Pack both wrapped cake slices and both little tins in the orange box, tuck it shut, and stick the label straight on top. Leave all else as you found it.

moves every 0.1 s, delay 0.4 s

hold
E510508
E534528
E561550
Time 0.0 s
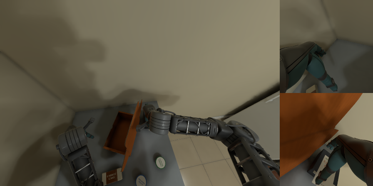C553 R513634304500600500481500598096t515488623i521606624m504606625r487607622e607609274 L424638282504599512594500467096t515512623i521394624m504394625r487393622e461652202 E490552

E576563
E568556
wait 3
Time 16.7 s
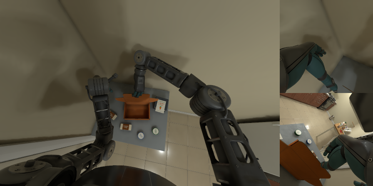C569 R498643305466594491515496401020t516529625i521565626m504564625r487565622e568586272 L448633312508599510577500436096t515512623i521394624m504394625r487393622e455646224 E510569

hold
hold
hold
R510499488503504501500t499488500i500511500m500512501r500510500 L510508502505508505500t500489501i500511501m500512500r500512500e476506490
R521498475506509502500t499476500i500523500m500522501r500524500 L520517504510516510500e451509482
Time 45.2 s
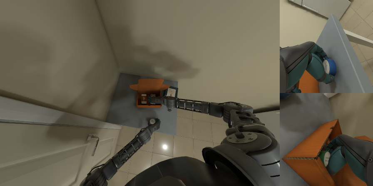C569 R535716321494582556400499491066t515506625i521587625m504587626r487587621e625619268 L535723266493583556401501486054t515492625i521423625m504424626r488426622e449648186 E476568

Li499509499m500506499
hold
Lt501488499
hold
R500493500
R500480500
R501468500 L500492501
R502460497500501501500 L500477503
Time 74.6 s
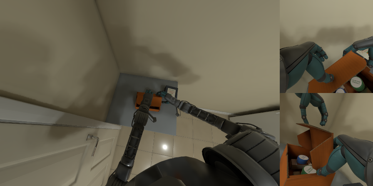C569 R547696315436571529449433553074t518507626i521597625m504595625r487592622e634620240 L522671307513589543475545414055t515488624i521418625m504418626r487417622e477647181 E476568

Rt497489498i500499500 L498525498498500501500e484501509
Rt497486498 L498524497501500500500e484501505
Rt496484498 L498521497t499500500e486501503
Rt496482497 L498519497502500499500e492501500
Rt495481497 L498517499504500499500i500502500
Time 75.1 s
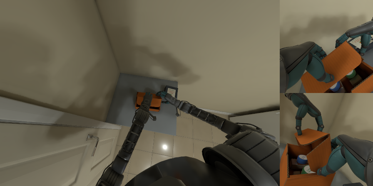C569 R547696315436571529449433553073t517508625i521596625m504596625r487595622e634620240 L522685306509595531474532409057t516489625i521417625m504418626r487417622e467648189 E476568

Rt495480496 L499516497506500499500t498498499
Rt495480496 L499511498505501499500t498497499m500500499
Rt495479495 Lt497496499
Rt495477495 L499502500500500500500t498495500
Rt494477495 L499502499t497495500i500503501
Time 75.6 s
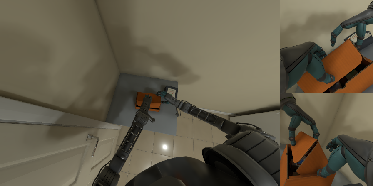C568 R546696315436571529449432553076t517505625i521596625m504596625r487596622e634620240 L521693305510593536475537411059t516491625i521417625m504418626r487417622e464648189 E476568

Rt494477494 Lt497494500
L499505500501500500500
L500509501503501499500t498494500m500500501
Rt494477493 L500511499t498494500i500504500
Rt494476493 L499511496
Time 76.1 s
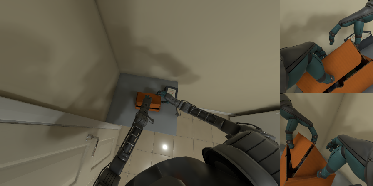C568 R546695315435571529449432553079t516502625i521596625m504596625r487596622e634620240 L522694305511592538475540412059t515491624i521416626m504417625r487417622e465648187 E476568

Rt494478494 L499509493494500502500t498494500m500501500
Rt494480494 L499506490487500504500i500504500
Rt494481494 L499505491487500504500
Rt494483495 L499509490489500504500t500495500i500506500m500504500
Rt494485496 L499511491492500503500i500507499
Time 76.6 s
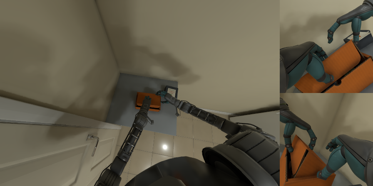C568 R546695315435571529450432553080t516501624i521596625m504596625r487596622e634620240 L521699304512592539475540412058t514489624i521416626m504416626r487417622e465648186 E476568

Rt494483496 L500511494494500502500t501498500m500505499
L500511495496500501500t501503500
R502508497 L500510496t501504500m500504499
R504500496t494484496 L499510496t501504500i500501500
R509491496 L500508498t501502500
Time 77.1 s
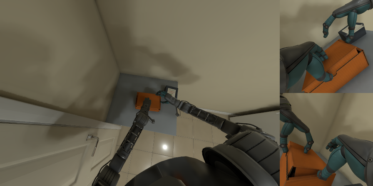C568 R546696315436571529449432553078t516503623i521596625m504596625r487596622e634620240 L521702300507597523473524407052t514485624i521420625m504416626r487417622e464648189 E476568

R518484498t499495500
R525483498t503506503 Li500499500m500501501
R526487496t504509504 Li500498500
R521489497 L500505498i500497501m500500501
R513494498
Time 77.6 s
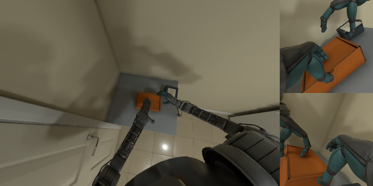C569 R548693314436571529449432554093t511488620i521596625m504596625r487596622e636618239 L521705300506597522473523406053t515489624i521421625m504419624r487417622e464648190 E476568

Lm501499501
Li500499500
hold
Lm501499502
Li500499500m501498502
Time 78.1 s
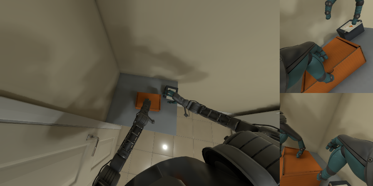C569 R559687313436571529449432553084t514497624i521596625m504596625r487596622e643609238 L521705300506597522473523406055t515489624i521419626m503419625r487417622e464648190 E476568

hold
R501501499
hold
Lm500497502
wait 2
R491504498502510498500t501511500i500489500m500489500r500490500 L501491499m500496502
R484507496504520497500t501513500i500487500m500487500r500489500 L501477501500502499500
R489512490505525496500t500512500i500488500m500488500r500489500 L498469511506505497500m500499500
R503514491506526496500t500511500i500488500m500488500r500489500 L495471523511508494500m500502499
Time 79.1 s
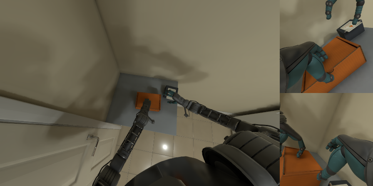C569 R559688313436571530449432553084t514497624i521596625m504596625r487596622e643609237 L521705300506597522473523406056t515489624i521417626m504419625r487417622e465648190 E476568

R518518487505526496500t500511500i500488500m500488500r500488500 L490481534512508491500e470494525
R528521485505525496500t500510500i500488500m500488500r500488499 L484493542510506490500m500501499e469490536
R534524487506525496500t500509500i500495500m500495500r500494499 L487495548504504494500m500501499
R533525492506524496500t500498500i500499500m501500500r500495500 L494493550498504498500
R525523501506521497500t500503500i500497500m500498500 L501490550494503502500
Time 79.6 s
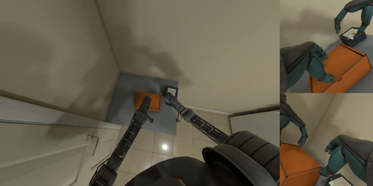C569 R557692311453571553465430563054t515512624i521580625m504580625r487582622e628623211 L521694304512595529468531410057t515489624i521417626m504416626r487417622e459648192 E476568

R516521508505517498500t500504500i500498500 L504491547492502505500e505466560
R507513507503510500500t500504500m500499500 L508491539492502505500e506462557
R502504502501504500500t500503500m500499500 L505492531493502505500e506463547
Rt500501500 L502496517496501503500e505476527
R500500500
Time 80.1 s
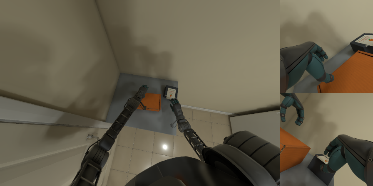C569 R574704308486566574490425565035t515520624i521570625m504571625r487570622e601632191 L516690329521593531463537415056t515489624i521417626m504418625r487417622e449638218 E476568

hold
L501500500
hold
hold
hold
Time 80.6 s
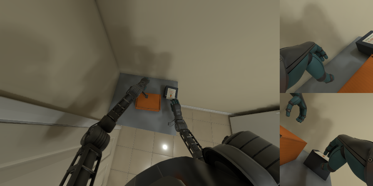C569 R576707309494564576495423564028t515525625i521568625m504568625r487569622e594635192 L518688341516596521459526413056t515489624i521417626m504418625r487417622e452624237 E476568

hold
R500499500 L501500500
hold
R500500500
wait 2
R499500508
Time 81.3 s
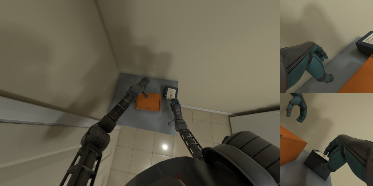C569 R576707310494564576495423564028t515525625i521568625m504568625r487569622e594635192 L518688342516596521459526413056t515489624i521417626m504418625r487417622e452624238 E476568

R499501516
R499501521
R499501519
R499501516
R499501513
R500501508
hold
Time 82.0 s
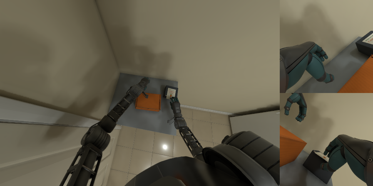C569 R576707315493564576495423564028t515525625i521568625m504568625r487569622e594637196 L518688342516596521459526413056t515489624i521417626m504418625r487417622e452624238 E476568

hold
hold
Rt500505500i500495500m500495500r500494500
hold
Rt500505500i500495500m500495500r500494500
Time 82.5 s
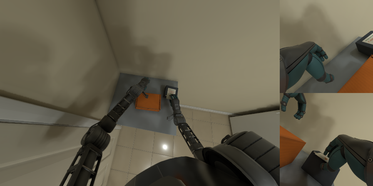C569 R575708321494564576495423564028t515525625i521568625m504568625r487569622e593639200 L519688341516596521459526413056t515489624i521417626m504418625r487417622e452624238 E476568

Rt500505500i500495500m500495500r500494500
Rt500505500i500495500m500495500r500494500
Rt500505500i500494500m500495500r500494500
Rt500505500i500494500m500495500r500494500
Rt500505500i500494500m500495500r500494500
Rt500502500i500498500m500499500r500495500
